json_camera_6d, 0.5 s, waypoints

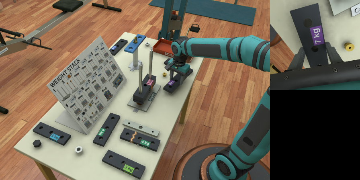R 233 -55 1289, 1 71 71, -78 -43 45, 54. Base. Camera 914, 0 -71 -71
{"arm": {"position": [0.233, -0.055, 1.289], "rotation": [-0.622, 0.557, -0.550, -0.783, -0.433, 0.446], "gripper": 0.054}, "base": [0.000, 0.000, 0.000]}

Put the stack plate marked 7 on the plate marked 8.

{"arm": {"position": [0.205, -0.154, 1.216], "rotation": [-0.019, 0.714, -0.700, -1.000, -0.005, 0.022], "gripper": 0.048}, "base": [0.000, 0.000, 0.000]}
